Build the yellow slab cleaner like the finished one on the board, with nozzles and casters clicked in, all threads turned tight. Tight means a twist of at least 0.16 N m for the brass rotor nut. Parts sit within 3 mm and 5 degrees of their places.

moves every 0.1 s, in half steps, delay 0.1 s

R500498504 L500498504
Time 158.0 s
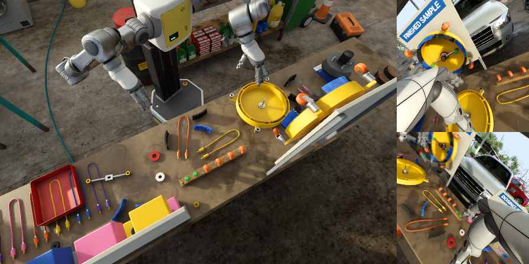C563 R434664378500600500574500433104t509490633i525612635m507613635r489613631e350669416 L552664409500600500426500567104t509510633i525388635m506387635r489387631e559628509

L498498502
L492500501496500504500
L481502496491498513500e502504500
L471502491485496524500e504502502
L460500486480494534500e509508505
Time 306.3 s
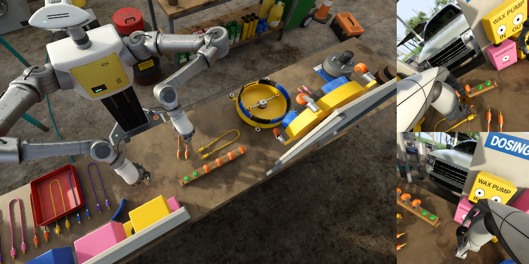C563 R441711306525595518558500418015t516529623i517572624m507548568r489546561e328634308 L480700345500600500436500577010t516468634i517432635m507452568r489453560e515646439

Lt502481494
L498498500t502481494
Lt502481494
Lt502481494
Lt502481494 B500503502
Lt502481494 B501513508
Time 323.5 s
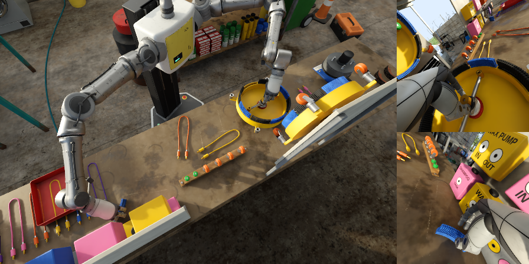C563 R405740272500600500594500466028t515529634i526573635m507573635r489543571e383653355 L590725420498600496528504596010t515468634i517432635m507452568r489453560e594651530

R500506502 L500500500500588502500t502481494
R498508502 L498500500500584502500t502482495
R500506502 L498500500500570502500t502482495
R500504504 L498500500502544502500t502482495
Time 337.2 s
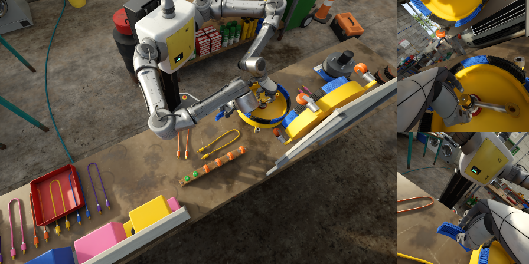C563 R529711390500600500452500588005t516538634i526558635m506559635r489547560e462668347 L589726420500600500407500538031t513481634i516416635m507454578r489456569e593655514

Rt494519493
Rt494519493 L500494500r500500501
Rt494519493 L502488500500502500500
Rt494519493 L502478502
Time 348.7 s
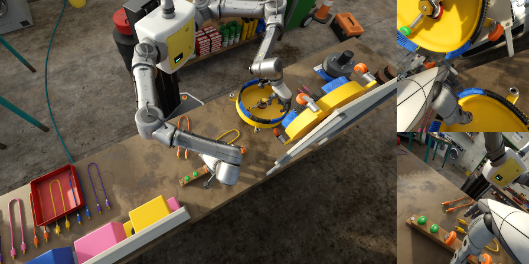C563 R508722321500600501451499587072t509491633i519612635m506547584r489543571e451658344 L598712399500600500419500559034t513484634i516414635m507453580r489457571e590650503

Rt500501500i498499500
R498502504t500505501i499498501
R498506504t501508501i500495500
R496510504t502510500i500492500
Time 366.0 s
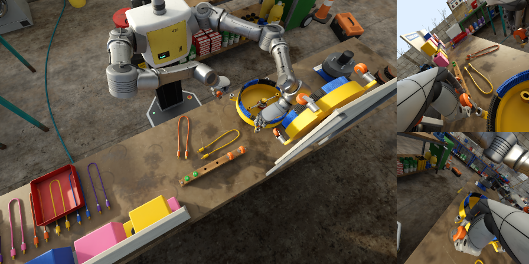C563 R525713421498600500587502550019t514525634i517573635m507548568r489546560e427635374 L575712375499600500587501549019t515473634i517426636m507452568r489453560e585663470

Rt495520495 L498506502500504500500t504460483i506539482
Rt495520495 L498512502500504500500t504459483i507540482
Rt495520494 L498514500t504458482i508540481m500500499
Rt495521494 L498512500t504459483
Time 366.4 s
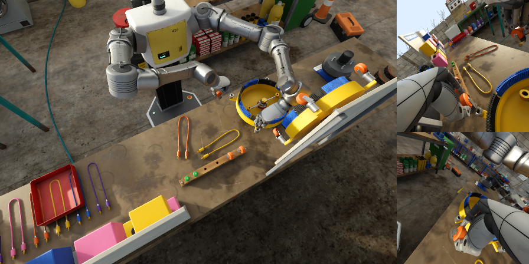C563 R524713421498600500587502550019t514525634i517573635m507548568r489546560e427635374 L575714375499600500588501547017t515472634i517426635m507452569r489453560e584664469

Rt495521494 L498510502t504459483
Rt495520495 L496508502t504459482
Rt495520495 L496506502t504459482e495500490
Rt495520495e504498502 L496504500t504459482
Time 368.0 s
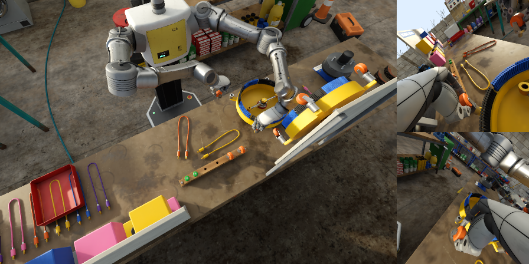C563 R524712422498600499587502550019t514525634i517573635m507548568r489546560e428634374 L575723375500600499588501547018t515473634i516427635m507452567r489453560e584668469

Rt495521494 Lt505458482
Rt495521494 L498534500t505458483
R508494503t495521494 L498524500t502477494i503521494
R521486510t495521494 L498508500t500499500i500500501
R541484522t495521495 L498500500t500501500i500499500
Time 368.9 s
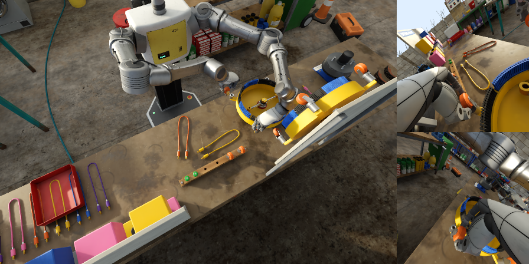C563 R537711428498600500587502550019t514525634i517572635m507548568r489546560e440635379 L576723375499600500588501547022t514476634i516424635m507452567r489453560e584668469

R524508517t495521494 L494490503t499508500i501491500m500501506r500502505
R509512509t495521494 L494482501t498510500i500488500m500502508
R500508504t495521494 L496474500t499506500i500493500m500502508r500501506
Rt495521494 L496464500t500502500i500499500m500500506r500501506
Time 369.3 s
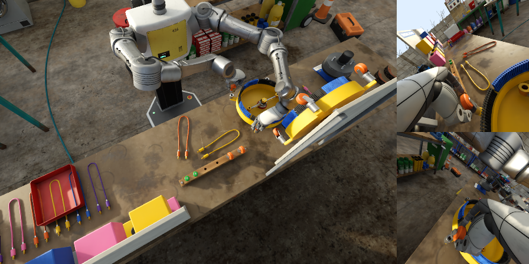C563 R544712433498600500587502550019t514525634i517573635m507548568r489546560e447635383 L575721375499600500588501547032t513483634i516415635m507453573r489455564e584667469

Rt495520494 L496452502m500499504r500501505
Rt495520495 L496456502m500499503r500501504
Rt495520495 L498476502
Rt495521495
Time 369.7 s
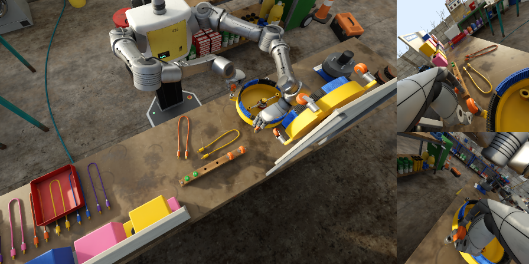C563 R544712433498600500587502550019t514525634i517572635m507548568r489546560e448636383 L575713375499600500588501547035t513485634i516414635m507453579r489456570e584663469

Rt495521494
Rt495521494
R496504500500502500500t497531490i505470489r500500501
R498518500500506500500t499541484i506462482
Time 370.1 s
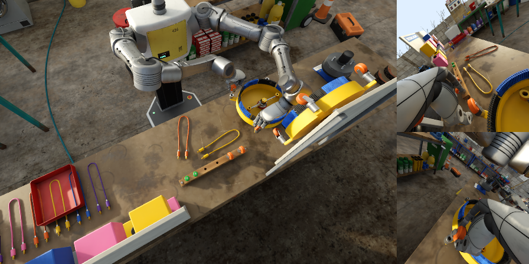C563 R544712433498600500587502550019t514525634i517572635m507548568r489546560e448636383 L576712375499600500588501547035t513485634i516414635m507453580r489456571e584663469

R498522500500506500500t499541484
R498516500t500541483i498464482
R496510500t500541483i503462482r500500499
R496508500t500541483
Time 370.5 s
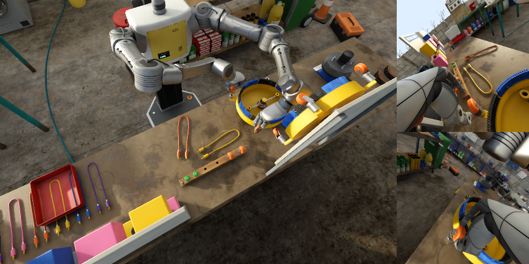C563 R545716432498600500588502547018t514526634i518572635m507548568r489546561e448638383 L576712375499600500588501547035t513485634i516414635m507453580r489456571e584663469

R496508500t500541483i505462481
R496508500t500541483
R496510500t500541483
R496512502t500541483
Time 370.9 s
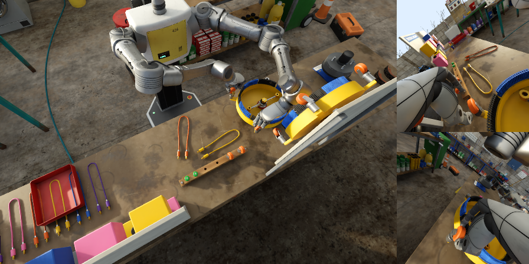C563 R545718432498600500588502547018t515526634i518572635m507548568r489546560e449639382 L576712375499600500588501547035t513485634i516414635m507453580r489456571e584663469

R496514502t500541483
R496518502t500541483
R496520500t500541483e504512500
R496520500t500541483
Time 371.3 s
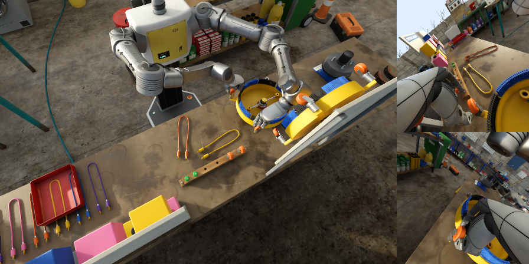C563 R545722432498600500588502547018t515526634i518572635m507548568r489546560e449642382 L576712375499600500588501547035t513485634i516414635m507453580r489456571e584663469

R496526500t501542483i505463482
R496534500t505542484i505462482 L498500500
R496536500t505543483
R496534498500502502500t505543484
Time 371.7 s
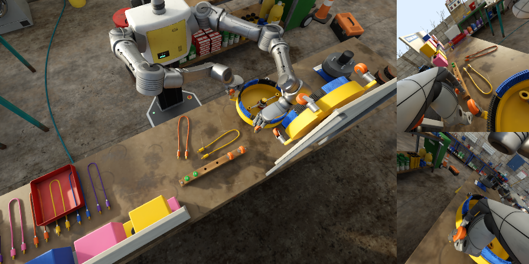C563 R545723433499600500588501547019t514524634i518570634m507548568r489546560e450642382 L575712375499600500588501547035t513485634i516414635m507453580r489456571e584663469

Rt505543484
Rt505543484
Rt505543484
R496526498t502523494i502480493
R496508498t500501500i500499500
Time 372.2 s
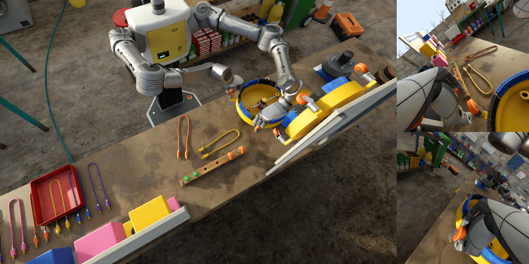C563 R545723433499600499589501547019t514524634i518570634m507548568r489546560e450642382 L575712375499600500588501547035t513485634i516414635m507453580r489456571e584663469

R496500498t500499500i500501500
hold
R494498501t500499500
R494492501i501500500
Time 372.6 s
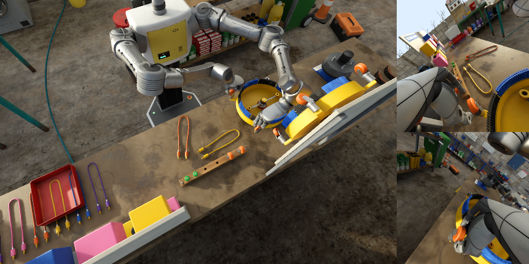C563 R545723432498600500589502546023t514521634i517573635m507548568r489546560e449642382 L576713375499600500588501547035t513485634i516414635m507453580r489456571e584663469

R496484500t499496500i500504500m500500501r500500501
R496474500i499508500m500499505r500498505
R496464502t500498500m500500506r500499506e497474506
R496452502t500501500m500500506r500499506
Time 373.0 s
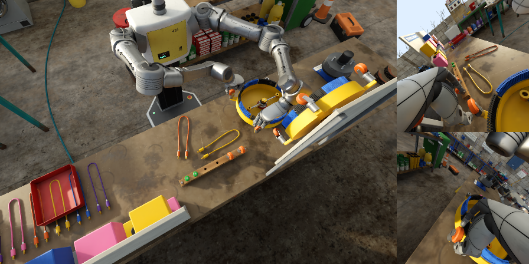C563 R544720432498600500589502546028t513519634i517577635m507548570r489546562e449640382 L576712375499600500588501547035t513485634i516414635m507453580r489456571e584663469

R491452489500502500500m500500506r500499506
R480464464500508500500m500499505r500499505
R465482437500516500500m500499504 L492494503500494500500e500494502
R454494412500522500500 L487486506500484500500e508484519
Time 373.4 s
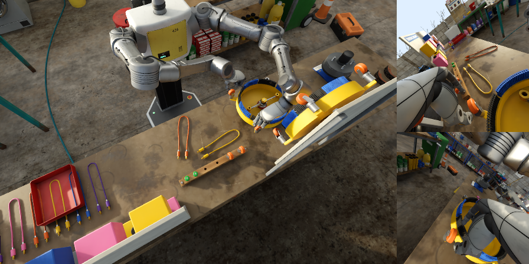C563 R543711429498600500590502544029t513519634i517581635m507548578r489544570e444634382 L576712375499600500588501547035t513485634i516414635m507453580r489456571e584663469

R447502401500524500500 L473484511500470498500e518480538
R446504397500524500500 L458490517500458498500e524482552
R447506399500524500500 L445500512500450500500
R447508399500524500500e433506477 L440506501500442500500
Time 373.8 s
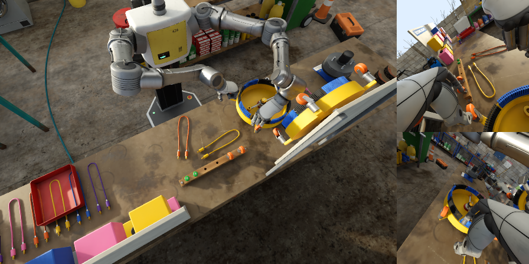C563 R533711409499600500596501528029t513519634i517582635m507547580r489544571e429633375 L571710377500600500577500564035t513485634i516414635m507453580r489456571e588658478

R446510395498524500500e436506481 L440512482500438500500
R448508395498524500500e438508485 L444512464498438500500
R448510397500524500500e442512486 L454514451498440500500
R449508399500524500500e442514488 L466514443498440500500
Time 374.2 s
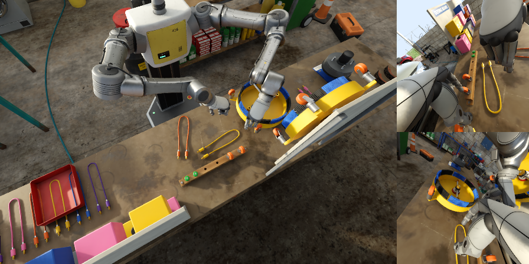C563 R521713386499600501599501510029t513519634i517582635m507547580r489544571e413634371 L559712374500600501542499591035t513485634i516414635m507453580r489456571e589653481

R447508399498524500500e449512492 L477512438498438498500
R447510399498524500500e453512493 L487514437498438498500
R449510399498524498500e459512494 L493514438498440498500e464532430
R449512399498524500500 L500518442500444498500
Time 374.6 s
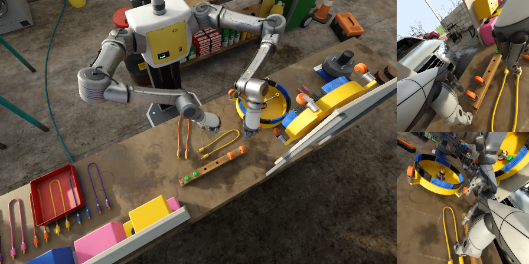C563 R510715364499600501600501493029t513519634i517582635m507547580r489544571e401637369 L554715361499600501498499600035t513485634i516414635m507453580r489456571e584653470

R449514399498524500500 L502520449500450498500
R451514401498526500500 L504518459500458498500
R449516401498526500500 L503518473500466496500
R451516403498524500500e491520495 L502516486498476496500
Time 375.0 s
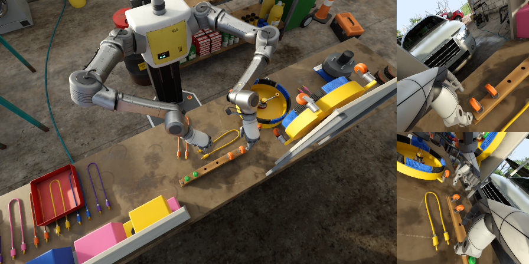C563 R501718345500600501597500477029t513519634i517582635m507547580r489544571e393640368 L554719351498600501465499594035t513485634i516414635m507453580r489456571e576659458

R453520407498522500500e496518496 L502510496498486498500
R456522412498522500500e501524494
R461524424498520500500e503526494 L502500502500498500500
R469524439498516500500e509526493 L500500502
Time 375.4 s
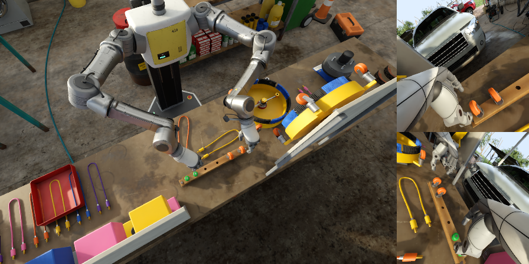C563 R489723321500600501591501458029t513519634i517582635m507547580r489544571e390644368 L554722348500600500451500587035t513485634i516414635m507453580r489456571e574661455

R479524458498512500500e511522495
R487522475498510500500
R493516489
hold
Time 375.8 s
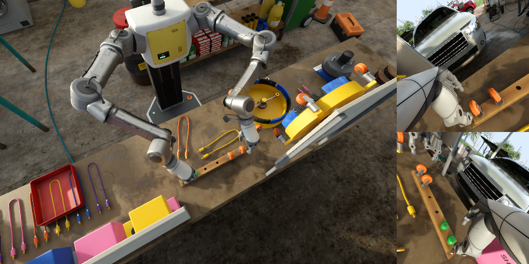C563 R484729311500600501586500449029t513519634i517582635m507547580r489544571e390647367 L554722347500600500451499587035t513485634i516414635m507453580r489456571e573661454

hold
hold
hold
hold
R503496506 L502498504
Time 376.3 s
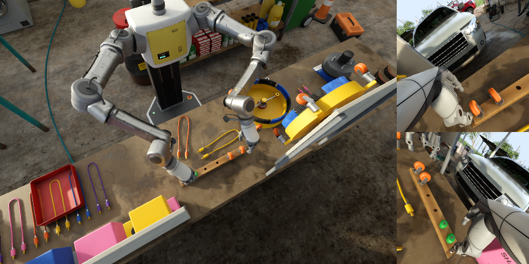C563 R483730310500600500586500449029t513519634i517582635m507547580r489544571e390648367 L554722347500600500451500587035t513485634i516414635m507453580r489456571e574661454

R505496506
hold
R500498504
hold
Rt500501500 L500500504
R498506504t501504500i500497500 L500508504
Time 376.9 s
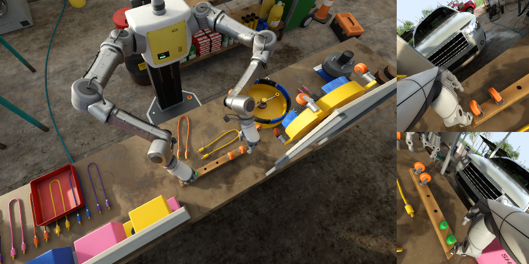C563 R484729310500600500586500449029t513519634i517582635m507547580r489544571e390648367 L555722348500600500451499587035t513485634i516414635m507453580r489456571e574661455

R498518504 L498518504
R498534504t500500501i500501500 L498532502
R498544504500502498500t500501500i499499500 L498544502500502498500e495524492
R498546504t500505499i500495500 L498546502
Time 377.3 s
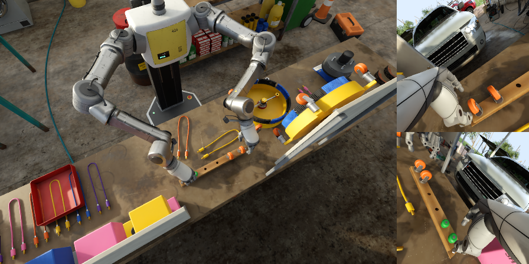C563 R483733310500600500586500449025t514522634i517580635m507547580r489544571e391650366 L555726348500600500451499587035t513485634i516414635m507453580r489456571e574664454

R498540504t500501500i500501501 L498538502
R500526504t500500501i500499500 L498526504
R501516506t500499500 L500514504
L500506504
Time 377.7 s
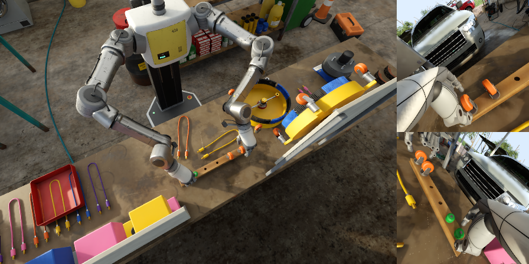C563 R483742310500600500586500448023t514524634i517579636m507547580r489544571e391656365 L554735348500600501452500588035t513485634i516414635m507453580r489456571e573668454

R500500504
hold
hold
R498498504500498500500 L500498502t500501500i500501500
R498498502500498502500t501503500i500497500 L500498500t500497500i500505500
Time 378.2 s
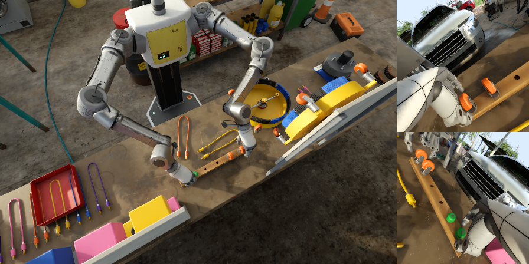C563 R484743311501600500586500448022t514524634i516578635m507547580r489544571e391657365 L554736348500600500452500588035t513485634i516414635m507453580r489456571e573669454

R500498502t501504500i500496500 L500498502498500502500
Li500505500
Rt501503500i500496500 Lt500497500i500505500
Rt500498500i500496500 Lt500497500i500505500
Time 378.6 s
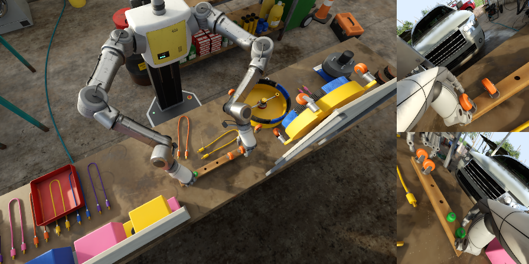C563 R483743310500600500586500449018t515527634i517575635m507547580r489544571e392656365 L554736348499600500452500588030t513482634i516419635m507453580r489456571e573669454

Lt501497500i500505500
Ri500496500 Lt501496500i500505500
Ri500496500 L500498502t501496500i500505500
Rt500501500i500499500 Lt501496500i500503500
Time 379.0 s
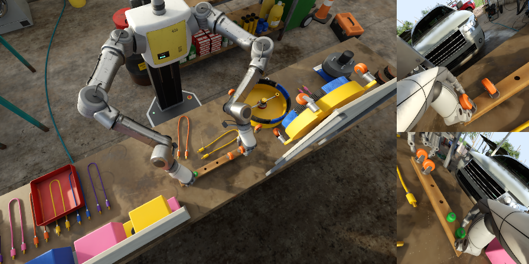C563 R483743310500600500586500449018t514525634i517572635m507547580r489544571e392656365 L554736348499600500452500588024t514479634i516425636m507453580r489456571e573669454

Rt500506499i500495498m500500499r500500499 Lt500499500i500500499
Rt501513497i502488496m500500497r500500497 Lt500493499i501508498m500500499r500500499
R498494504t502519495i503481494m500500496 Lt501486497i502516496m500500496r500500497
R498490504t501515496r500500497 Lt502480495i503521494
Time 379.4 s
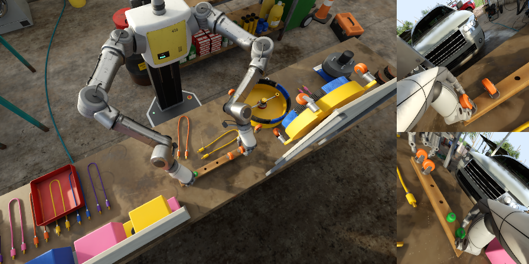C563 R484743310500600500586500449012t515531633i516571635m507547579r489544570e392656365 L554736348499600500452500588021t514477634i516426635m507453580r489456571e573669454

R499486506t500513497m500500497r500500497 L498494504t501480495m500500497r500500497
R499482506t500511497i501486496m500500497r500500497 L498492504t501480495m500500497r500500497
R500476504t500506499i500493498m500500497r500500497e508488501 L500488502t501481495i502520494m500500497r500500497
R501470506t500505499i500495499m500500497r500501497e510484501 L500484502t501481495m500500497r500500497
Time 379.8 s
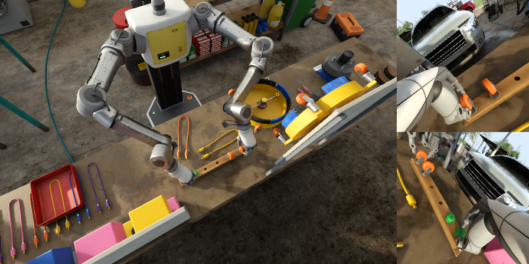C563 R483741310500600500586500449009t516532633i517568635m507547574r489544566e391655365 L554736348499600500452500588019t514476634i517428635m507453575r489456567e573669454

R502460516t500505499m500500497r500501497e500478504 L500478504t501481495m500500497r500499497
R501454528t500506499m500500497r500501497e494474505 L500476504t501481495m500500497r500499497
R505444548t501508499i501493499m500500497r500501498 L500470504t501481495m500500497r500499497
R510438569t501508498m500501498 L498462504t501481495m500500497
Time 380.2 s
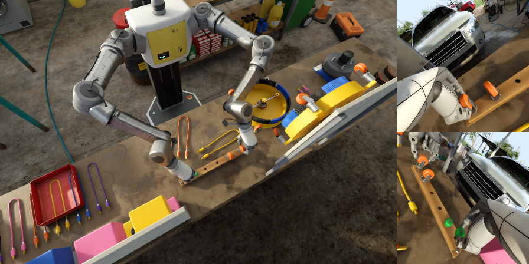C563 R484734313500600500586500449010t515531633i517569635m507547571r489545562e390649366 L554732348499600500452500588019t514476634i516428635m507453571r489455563e574667454

R512438591t501509498i502490498m500501498r500501499 L499454506500506500500t501480495m500499498r500499498
R514442605t501511497i502488496m500501499 L501446510500514500500t501480495m500499498e505466508
R516448613t501512496i502486495 L508430521500520500500t501480495r500499499
R515454615t501515496i502484495 L514412533500526500500t501480495
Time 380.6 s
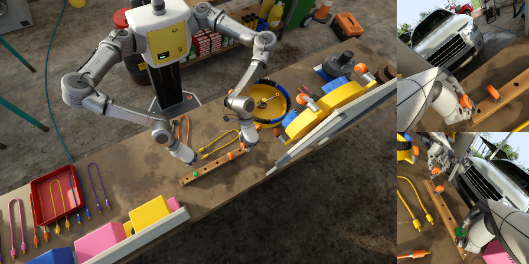C563 R486721330500600499586500449010t516532633i517569636m507548568r489546560e384642369 L554723348500600500456500590020t514476634i516428635m507452568r489454561e575661456

R517460619t501517495i502483495 L520406552500532500500t501480495
R517464619t502518494i503483494e509478505 L526406568500534500500t501480495
R517470621t502519494i503481494e519478504 L531418585500534500500t501480495
R518472623t502519494e524480501 L537432597502536502500t501480495
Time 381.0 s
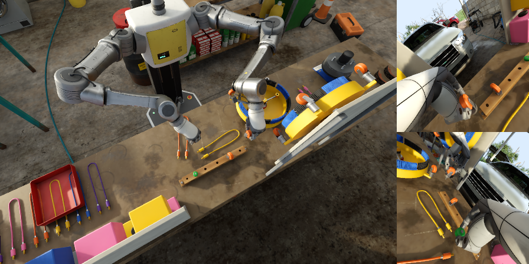C563 R490712355500600499586500449009t516533633i517568635m507548568r489546560e382637371 L559704358500600499476501597020t514476634i516428635m507452567r489454560e582650469

R517476621t502519494e534484500 L539448602502536502500t501480495
R517478621t502519494e542482499 L540458608502536502500t500480495
R517480619t502519494e552482500 L541470612502536502500t500480495
R515482615t502518494e559482502 L543476612502536502500t500480495
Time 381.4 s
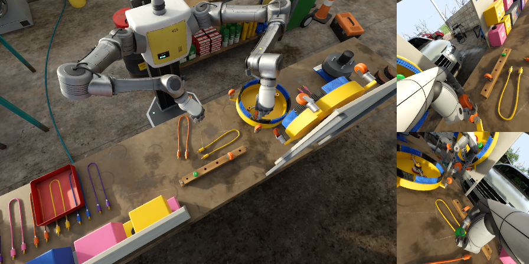C563 R494707380500600499586500449009t516533633i517568636m507548568r489546560e388633371 L567693379500600500503500600020t514476634i516428635m507452567r489454560e591643491

R511488601t502518494e559484504 L543482614502536500500t500480495
R509494585t502518494 L543486614502534500500t500480495
R507502564t502518494 L543492614502534502500t500480495
R503510544t502518494 L543498616502536502500t500480495
